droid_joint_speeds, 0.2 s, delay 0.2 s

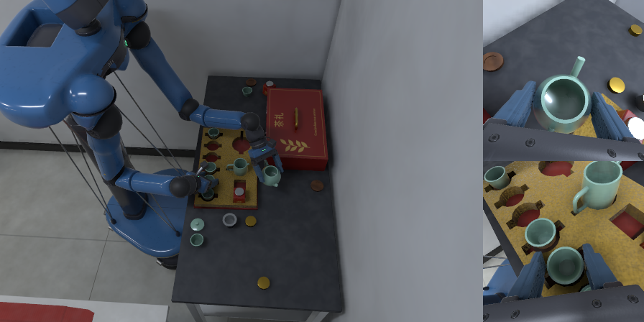R joints 18 -19 132 45 -99 113, 367 -147 56, 34 62 -71, 88 -48 0, 56. L joints -28 28 86 20 -74 154, 620 -151 121, 41 -58 -70, -82 -57 0, 79. Torso joints 617. Base. Camera 557 -911 1313, -4 56 -82, 100 6 -1

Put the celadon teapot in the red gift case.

[-0.13, 0.29, 0.14, -0.02, -0.16, 0.47, 0.41, 0.32, -0.25, 0.65, 0.34, -0.58, -0.25, 0.27, 0.000, 0.000, 0.000, 0.00]
